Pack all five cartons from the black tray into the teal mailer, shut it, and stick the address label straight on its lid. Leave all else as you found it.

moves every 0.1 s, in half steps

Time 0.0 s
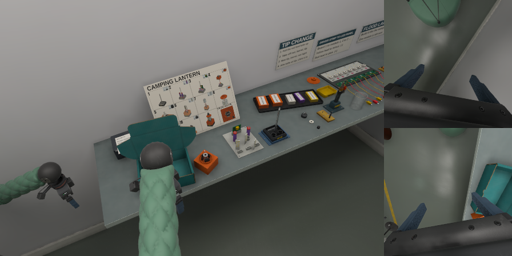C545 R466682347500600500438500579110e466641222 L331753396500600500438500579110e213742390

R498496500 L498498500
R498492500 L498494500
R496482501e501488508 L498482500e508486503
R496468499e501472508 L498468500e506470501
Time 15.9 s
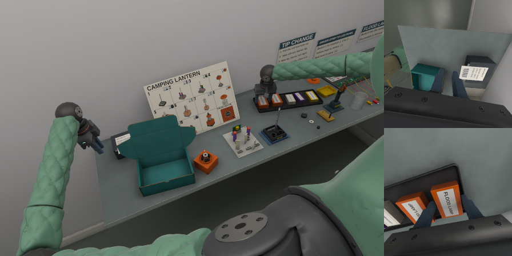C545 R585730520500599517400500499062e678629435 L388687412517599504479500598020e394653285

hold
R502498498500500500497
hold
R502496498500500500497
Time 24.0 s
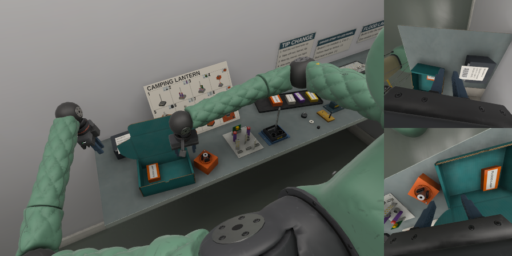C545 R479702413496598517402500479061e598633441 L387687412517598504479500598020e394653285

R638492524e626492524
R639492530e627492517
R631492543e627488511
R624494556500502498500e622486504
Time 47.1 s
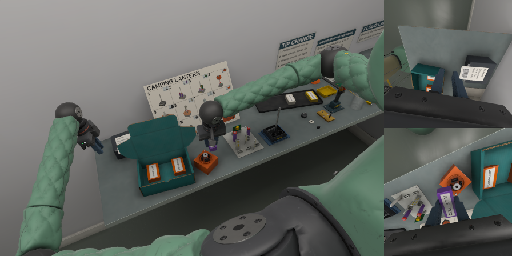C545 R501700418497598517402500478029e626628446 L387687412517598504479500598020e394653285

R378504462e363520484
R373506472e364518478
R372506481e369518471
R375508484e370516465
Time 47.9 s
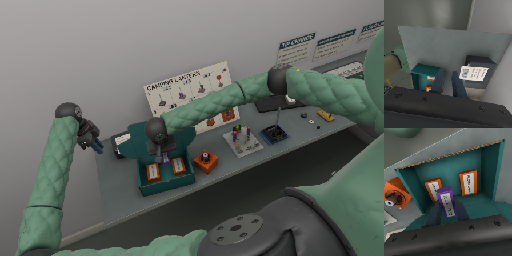C545 R452707410497599517402501478029e577634434 L387687412517598504479500598020e394653285

R472532502
R490522503
R500508502
hold
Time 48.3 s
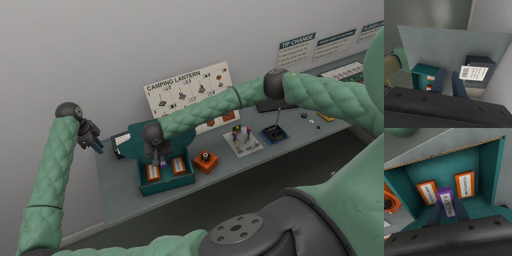C545 R449712411496598517402500478029e573637431 L388687412517599504479500598020e394653285

hold
hold
hold
hold
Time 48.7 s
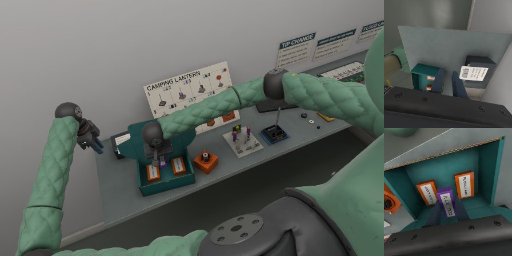C545 R449712411496598517402500478029e573637431 L387687412517598504479500598020e394653285

R506496501
R508496501
hold
hold
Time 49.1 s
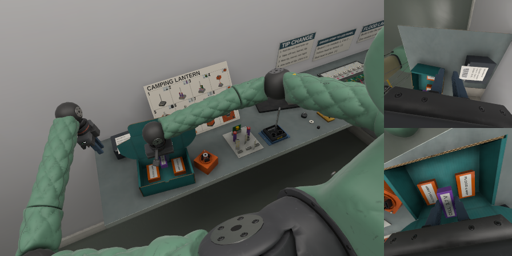C545 R449712411496598517402500478029e574637431 L387687412517599504479500598020e394653285

hold
R500522502
R501546504
R501566504e481534478
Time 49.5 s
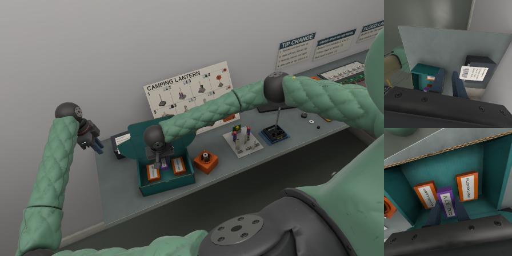C545 R449719412496598517402500478029e573640430 L387687412517598504479500598020e394653285

R501564504
R502558502
R504546499
R504530499
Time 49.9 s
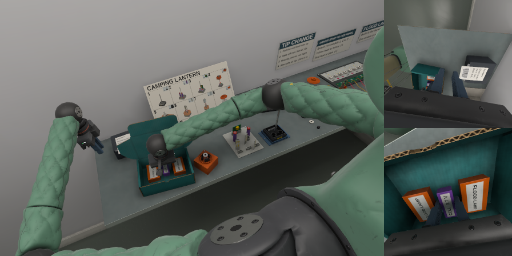C545 R449731412496598517402500478029e572645427 L387687412517598504479500598020e394653285

R504522499
R504510499
hold
R502500500
hold
R502496500
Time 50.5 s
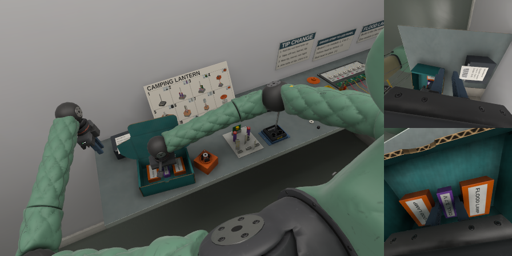C545 R449733412496598517402500478029e572647427 L387687412517599504479500598020e394653285

hold
hold
hold
R504496499500500500507
hold
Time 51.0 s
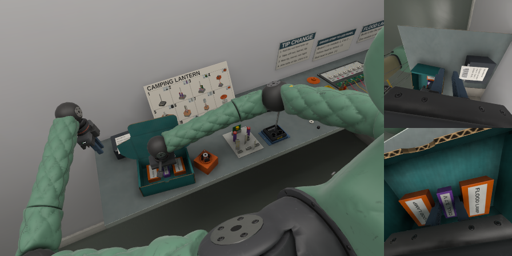C545 R449733412496598517402500478029e572647427 L387687412517598504479500598020e394653285

hold
hold
hold
R502478498
R502452498
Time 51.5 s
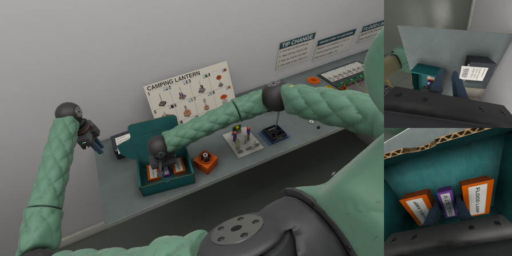C545 R449732412496599517402500478036e572647427 L387687412517598504479500598020e394653285

R503414494e491464511
R508388487e492450517
R537384489e518450528
R576406492e553464535
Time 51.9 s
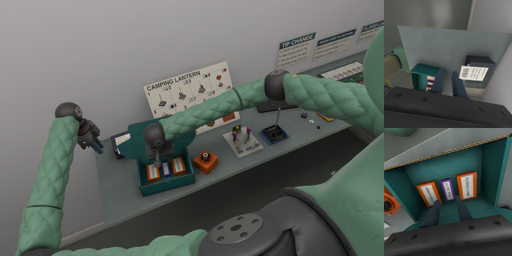C545 R451712411496598517402500478036e576637432 L387687412517598504479500598020e394653285

R611440503e584480539
R629468513e600488537
R638486518e613494533
R640488518e617496527
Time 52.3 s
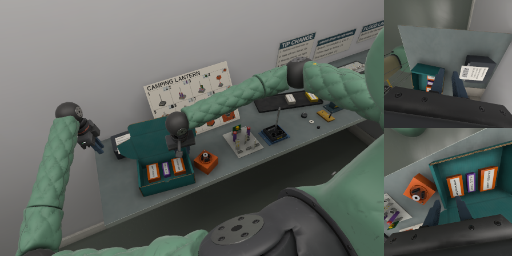C545 R476703413496598517402500478036e598632441 L388687412517599504479500598020e394653285

R640490518e620492522
R636490524500496498500e619488516
R630492537500490498500e625484512
R630494549497484496500e628476507
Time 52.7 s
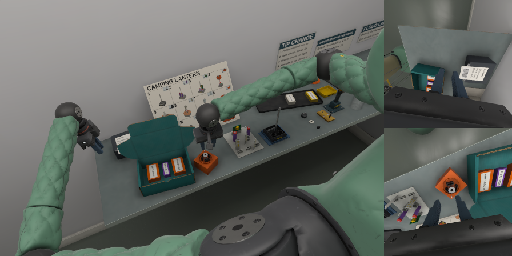C545 R504701419496598517403500475036e626629445 L387687412517598504479500598020e394653285

R621494563497478496500e621474500
R615494578497474496500e618470494
R608498583497468496500e610470489
R607498589497464494500e603466486
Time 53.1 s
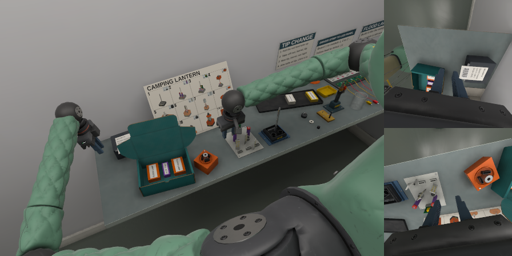C545 R527700434495599514410502457036e653622444 L388687412517598504479500598020e394653285

R602498587495464495500e592474482
R603498589495464495500e590470480
R602498585497462496500
R603496589497462496500
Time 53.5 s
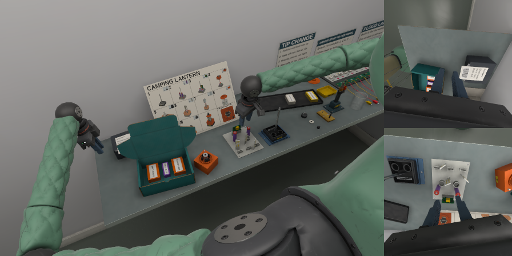C545 R548700452495599510424503435036e674615440 L387687412517598504479500598020e394654285

R605496589497462494500
R605498589497462494500e559482476
R604498587497462496500e548478480
R602498587497462496500
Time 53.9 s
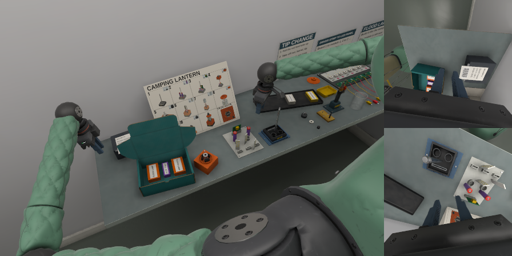C545 R570700471496600507445503416036e690611433 L388687412517599504479500598020e394653285

R602496587497462496500
R602496587497462494500
R603496589497462494500e519492489
R602498587497464496500e509494495
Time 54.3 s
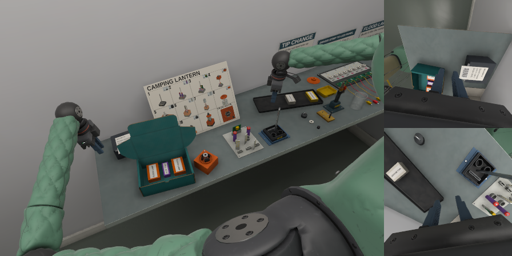C545 R591700490497600503470502405036e699608429 L388687412517599504479500598020e394653285

R605500589497464496500e506494497
R602502587497466496500
R596518582499470496500
R589538575499478496500
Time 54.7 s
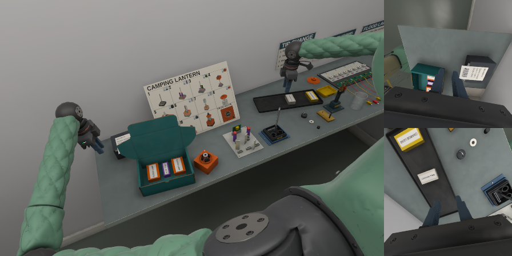C545 R612702509499600500494500400036e702608426 L388687412517599504479500598020e394654285

R571554561500486498500
R554560545e468528516
R534552528502496500500e466522519
R520534515e468520518
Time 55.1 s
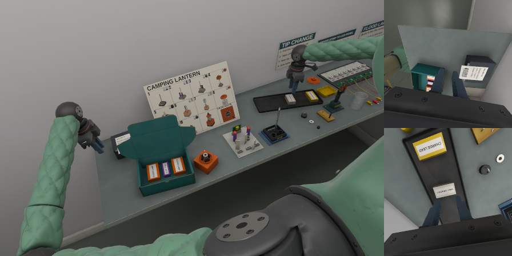C545 R624714520500600500501500400036e700612427 L388687412517599504479500598020e394653285

R509516505e476518513
hold
hold
hold
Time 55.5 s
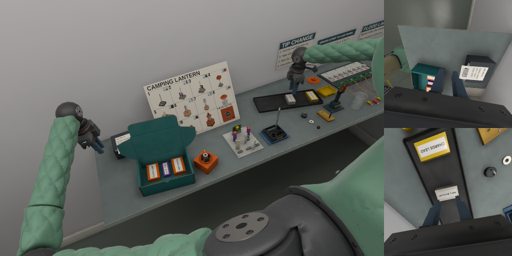C545 R625716521500600500502500400036e699613428 L388687412517599504479500598020e394653285

R502498498
hold
R500498498
hold
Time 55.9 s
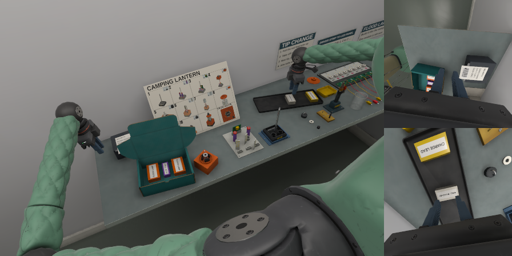C545 R625717521500600500502500400036e699613428 L388687412517599504479500598020e394653285

hold
R499496496
hold
hold
R502508498500500500540
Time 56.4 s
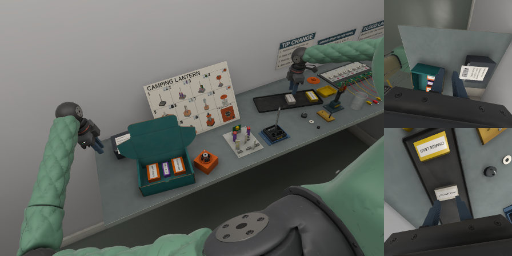C545 R625716521500600500501500400036e699613428 L388687412517599504479500598020e394653285

R502520500500500500540
R502526500500500500540
R502524498500500500523
R502524498
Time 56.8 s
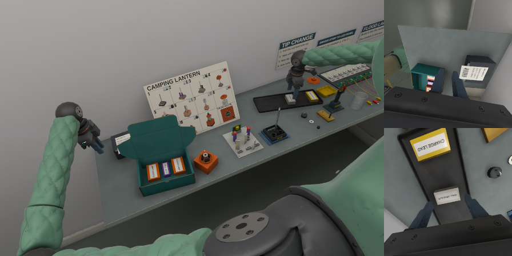C545 R625722521500600500501500400078e698615428 L388687412517599504479500598020e394653285

R502524500
R500528498
R500530498
R502530498
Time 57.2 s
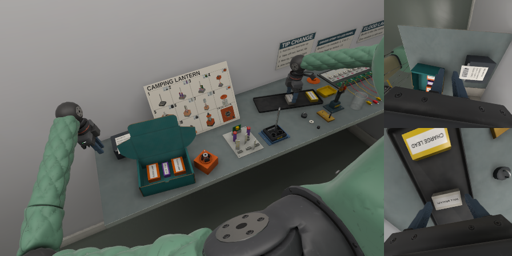C545 R625728521500600500501500400078e696619429 L388687412517599504479500598020e394653285

R502526500
R500516498
hold
hold
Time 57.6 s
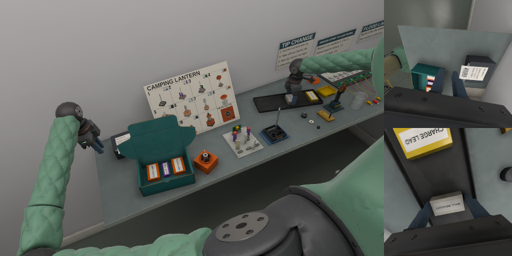C545 R626732521500600500501500400078e695621429 L388687412517599504479500598020e394653285

hold
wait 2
R500494498
hold
hold
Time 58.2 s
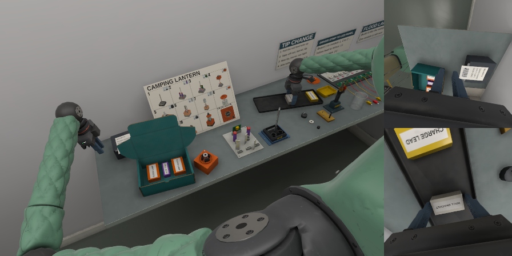C545 R625732521500600500501500400078e695621429 L388687412517599504479500598020e394653285

hold
R501496496500502500497
Re478502513
hold
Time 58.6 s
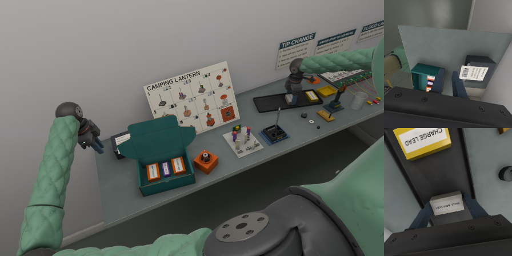C545 R626732521500600500501500400075e695620429 L388687412517599504479500598020e394653285

R500498498500498500497
R500498498
R500496498500500500497
hold
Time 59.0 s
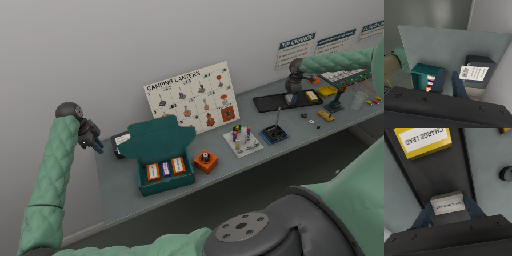C545 R625732521500600500501500400069e695620429 L388687412517599504479500598020e394653285

R502496498500500500497
hold
R500496498502500500497
hold
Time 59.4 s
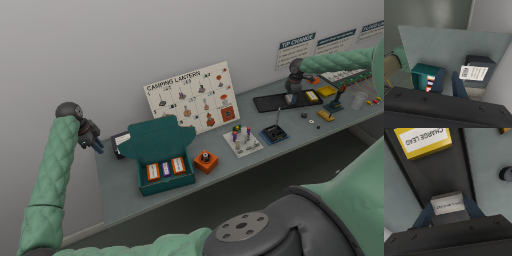C545 R625732521500600500501500400067e695620429 L388687412517599504479500598020e394653285

hold
R499484496500500500497
R497458496
R495424495
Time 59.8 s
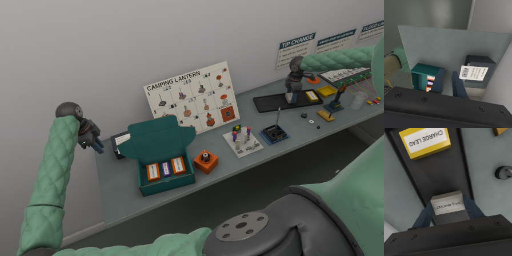C545 R625727521500600500501500400067e696618429 L388687412517599504479500598020e394653285

R493392491
R481380476500504500500e508458503
R461380463500510500500e504456503
R440408443498518500500e495472507
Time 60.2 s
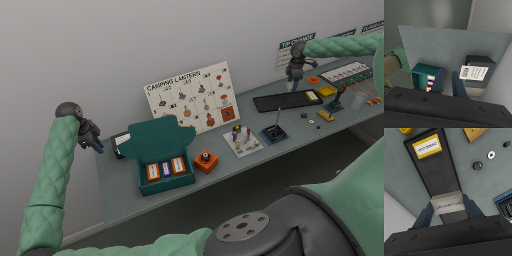C545 R619703515500600501496501400067e702609427 L388687412517599504479500598020e394653285

R418442426498526500500e483486512
R404472412500530500500e474498518
R401490410500532500500e466508521
R399496407498534500500e457510526
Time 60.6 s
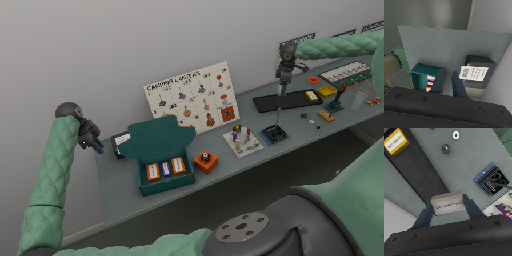C545 R599698498500600501474501403067e701606427 L388687412517599504479500598020e394654285

R399498407498536500500e451510529
R403498408500534500500e449514529
R401498406500534500500e442514532
R403498408500534500500e438516532
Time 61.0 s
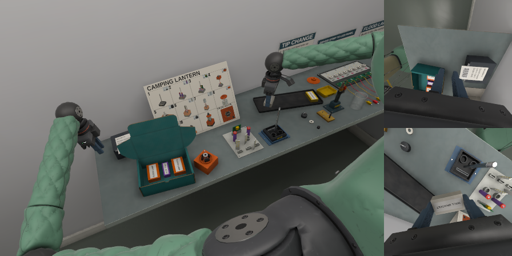C545 R579698479501600501451501413067e693607432 L388687412517599504479500598020e394654285

R399498408498536502500e432518533 L502496498
R401500408498536502500e424520534
R403498410500536500500
R405498410500536500500
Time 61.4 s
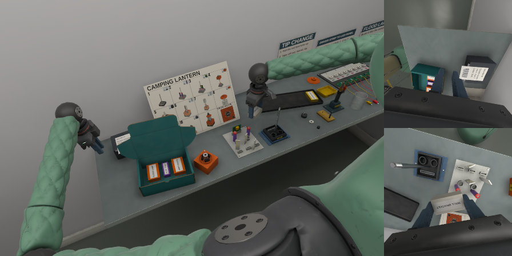C545 R557698460501600500430501428067e680610438 L387687412517598504479500598020e394654285

R403498408500536502500e409524530
R403498408500534502500e403522529
R403498408500534500500e395528526
R403498410498534500500e394532522
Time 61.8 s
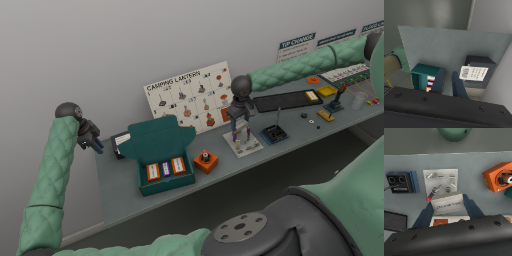C545 R536699441501600500415501448067e662615444 L387687412517598504479500598020e394653285

R406498412500534502500e391530518
R401498410500534502500e385530515
R402498414500530500500e382532510
R396498417500526500500e375532504
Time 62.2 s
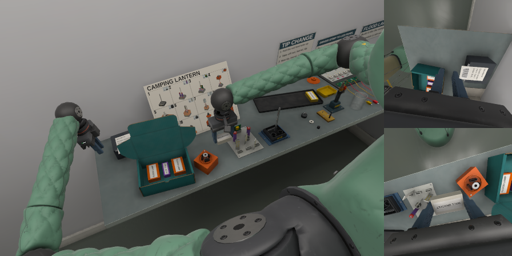C545 R515699423501600500405501469067e640620447 L387687412517599504479500598020e394653285

R391502426500520502500e373530499
R386502434500514502500e364526492
R381504443500508500500e363524486
R383504451500504500500e364524478
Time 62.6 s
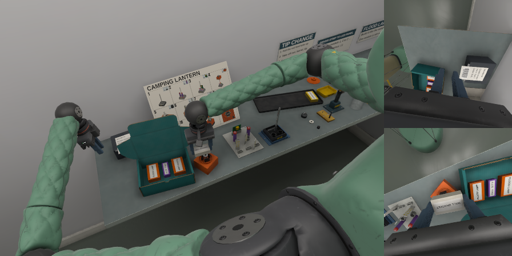C545 R490700410501600500402501478067e613625446 L387687412517598504479500598020e394653285

R379506454e367522471
R379506456e368520465
R375504456500500502500e367518457
R379506458e370518451
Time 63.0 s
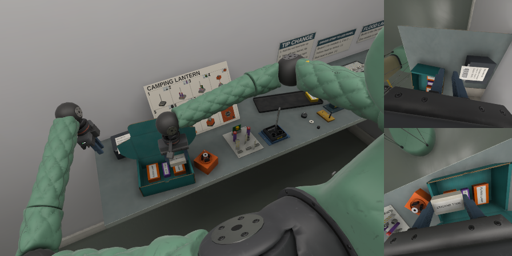C545 R464702401501600500402501479067e586628439 L387687412517599504479500598020e394654285

R379506458e374516444
R396516463e390520444
R415526471e410522447
R445536483
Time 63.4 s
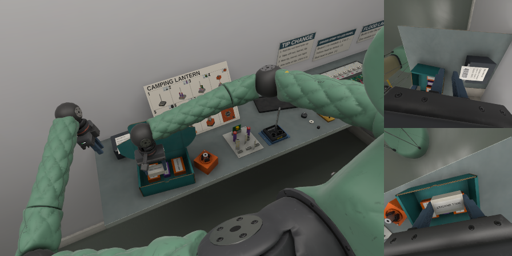C545 R443707393501600500402501479067e564631429 L387687412517598504479500598020e394653285

R471532494
R490522499
hold
R504500497
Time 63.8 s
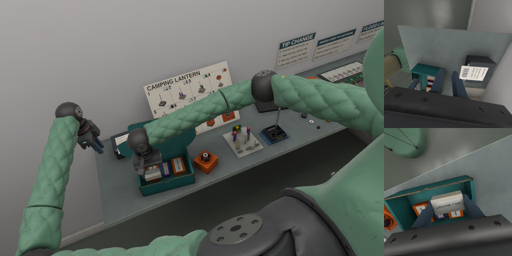C545 R440712393501600500402501479067e560634426 L388687412517599504479500598020e394653285

hold
hold
hold
hold
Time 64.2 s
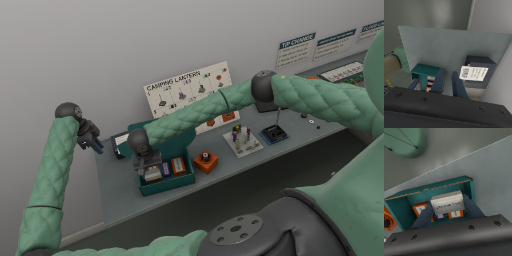C545 R440712393501600500402501479067e560634425 L387687412517598504479500598020e394653285

R506496501
hold
hold
hold
hold
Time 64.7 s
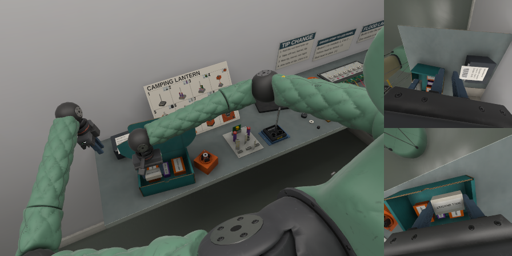C545 R440712393501600500402501479067e561634426 L388687412517599504479500598020e394653285

R504522497
R504548497
R506564497
R504564499500500502500e487538478
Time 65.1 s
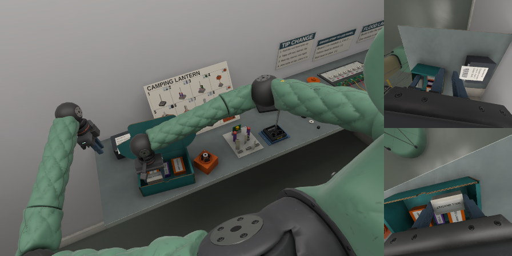C545 R440720393501600500402501479067e561639424 L387687412517598504479500598020e394653285

R504558499e487532478
R502542498e487526480
R504532497e487524481
R504522497
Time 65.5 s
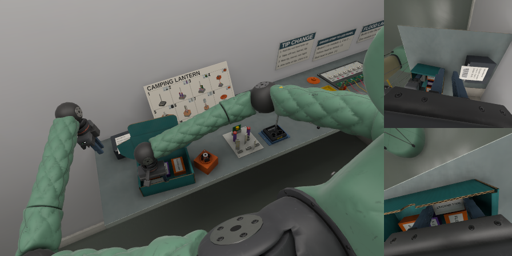C545 R441731393500600500402500479067e560644422 L387687412517598504479500598020e394654285

R502510500
hold
hold
hold
